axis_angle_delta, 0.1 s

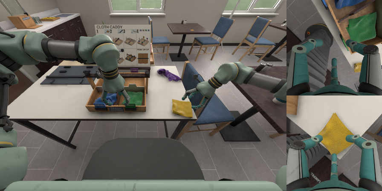R 476 -284 73, 1 46 -89, -3 -89 -46, 69, tips 0 -43 146, 37 21 146, -37 21 147. L 408 121 164, 0 0 -100, 100 1 0, 70, tips 0 43 146, 37 -21 146, -37 -21 147. Base. Head 0 48. Camera 105 -1 536, 67 0 -75, 0 -100 0

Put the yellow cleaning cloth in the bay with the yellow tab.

right position: -0.2 -1.8 0.2; rotation: 1.00 0.01 -0.05 0.8; gripper: 7.1; thumb: 0.0 -0.1 0.0; index: 0.1 0.1 0.0; middle: -0.1 0.0 0.0
left position: 0.0 0.0 0.0; gripper: 7.0; thumb: 0.0 0.0 0.0; index: 0.0 0.0 0.0; middle: 0.0 0.0 0.0
base: 0.0 0.0 0.0
